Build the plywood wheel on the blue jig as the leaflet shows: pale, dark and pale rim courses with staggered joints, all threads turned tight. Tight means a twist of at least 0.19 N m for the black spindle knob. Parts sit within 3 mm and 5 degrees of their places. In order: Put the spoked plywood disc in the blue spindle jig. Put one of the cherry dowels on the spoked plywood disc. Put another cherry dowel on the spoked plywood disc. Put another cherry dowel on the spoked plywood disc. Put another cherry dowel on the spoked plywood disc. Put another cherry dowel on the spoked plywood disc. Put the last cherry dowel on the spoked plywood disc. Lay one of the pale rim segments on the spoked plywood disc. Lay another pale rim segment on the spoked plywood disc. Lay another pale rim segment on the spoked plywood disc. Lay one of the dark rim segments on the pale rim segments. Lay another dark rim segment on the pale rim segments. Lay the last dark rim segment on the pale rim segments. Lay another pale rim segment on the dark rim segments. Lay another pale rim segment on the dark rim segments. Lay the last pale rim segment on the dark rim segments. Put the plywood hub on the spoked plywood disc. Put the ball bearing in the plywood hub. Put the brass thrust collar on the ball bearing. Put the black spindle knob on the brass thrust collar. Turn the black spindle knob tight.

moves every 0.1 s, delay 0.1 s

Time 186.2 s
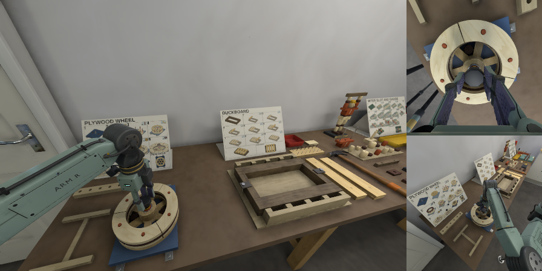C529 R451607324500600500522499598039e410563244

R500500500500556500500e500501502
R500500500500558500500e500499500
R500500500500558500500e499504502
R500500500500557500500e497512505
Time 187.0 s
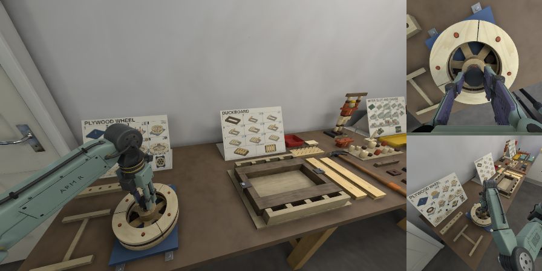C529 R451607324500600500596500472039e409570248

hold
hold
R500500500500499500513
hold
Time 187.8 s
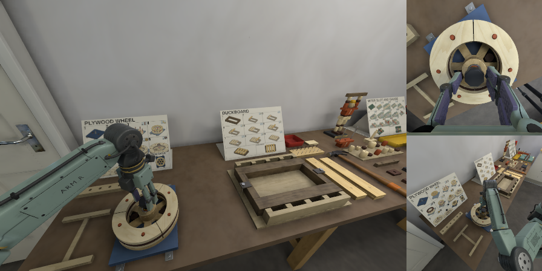C529 R450607324500600500595500468053e409571248

R500500500500455500500e503481492
R500500499500445500500
R500500499500443500500e505478490
R500500500500444500500e507475491
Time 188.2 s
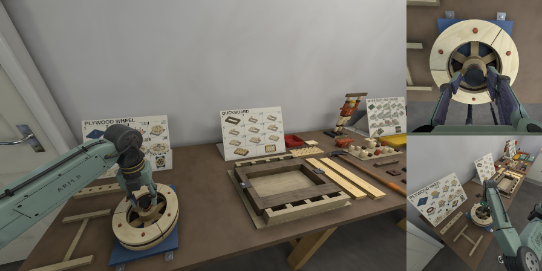C529 R451608324500600500594500533053e410566246

R500499500500443500500e508474491
R500499500500443500500
R500500500500443500500e503491496
R500500500500444500500
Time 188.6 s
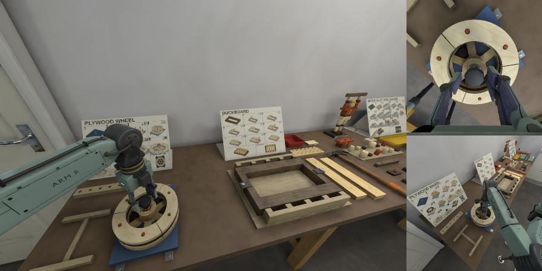C529 R451607324500600500537500593053e413555242

R500500500500443500500e500500499
R500500500500443500500e498504500
R500500500500444500500e499502500
R500500500500443500500e499502500
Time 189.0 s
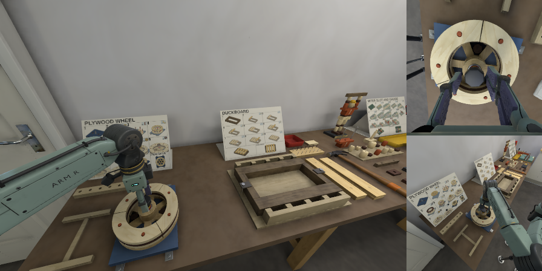C529 R451608324500600500454500589053e413554242

R501500500500444500500
R500500500500443500500e501498500
R500500500500442500500e501498500
R500500501500444500500e499502501
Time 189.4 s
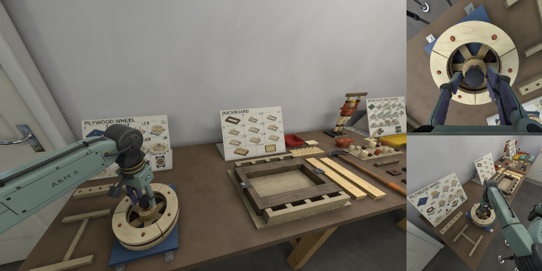C529 R451607324500600500403500523053e413553242

R500500500500443500500e500501501
R500500500500443500500e499502501
R500500500500444500500e499502501
R500500501500443500500e500499501
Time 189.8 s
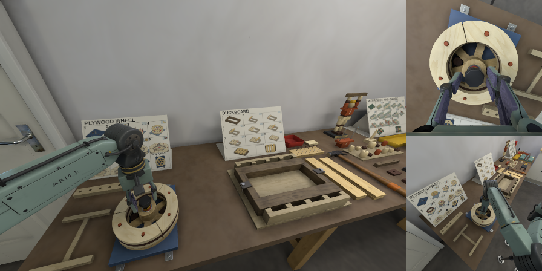C529 R451607324499600500418500442053e413554242

R500500500500446500460e499504502
R500500500500466500460e497508502
R500500500500489500460
R500500500500498500460
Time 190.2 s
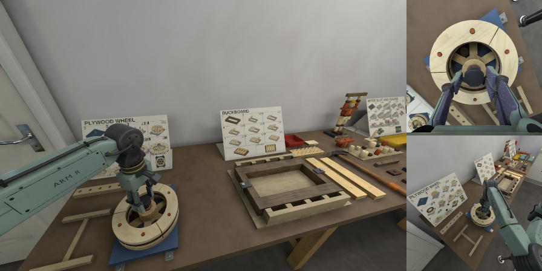C529 R451607324499600500467500406045e413555243

R500500500500500500460
hold
hold
hold
